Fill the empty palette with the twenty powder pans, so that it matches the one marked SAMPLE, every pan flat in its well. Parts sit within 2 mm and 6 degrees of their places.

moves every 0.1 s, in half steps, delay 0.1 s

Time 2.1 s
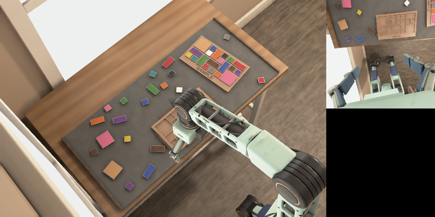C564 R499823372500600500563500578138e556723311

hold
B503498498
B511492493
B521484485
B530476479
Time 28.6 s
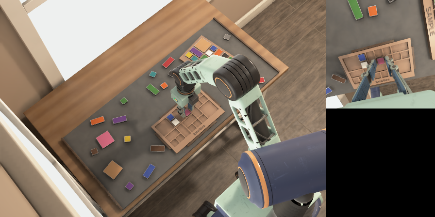C564 R496875426500600500574500567033e528736381

R447490570500482500500
R442496579500482500500
R440500579500482500500
R440500579500480500500
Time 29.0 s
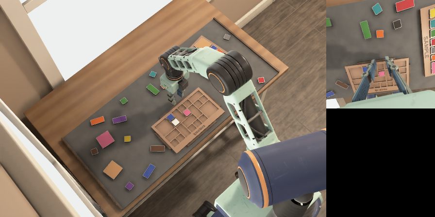C564 R485872440501600500565500576033e524742388

R440500577500480502500
R440502579502482502500
R442504577502482502500
R446508568502482502500
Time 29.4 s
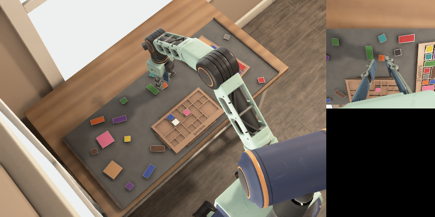C564 R472872458501600499554500584033e517754399

R458508557502484502500
R475508536502490502500
R487506517500496502500
R495502505
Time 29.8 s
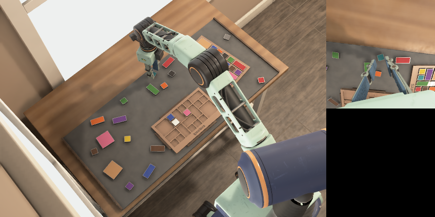C564 R463874470501600500544500590033e512767407

hold
hold
R500500500
R500502500
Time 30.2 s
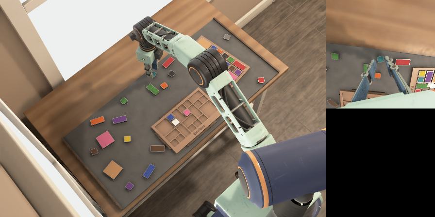C564 R463874470500600500543500590033e512768407

R500514500
R498524500
R498522500
R498514500
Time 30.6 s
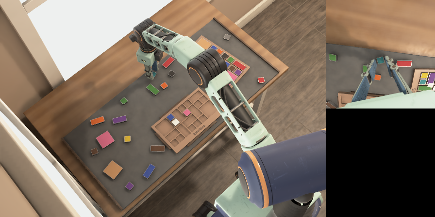C564 R463878470500600499543500590033e512769408

hold
hold
R502500500
hold
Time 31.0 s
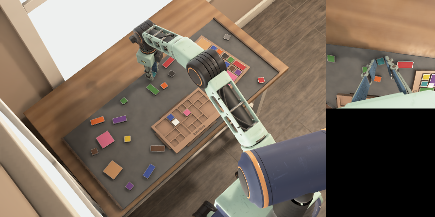C564 R463879470500600500543500590033e511770408

R500500500500498500487
hold
hold
hold
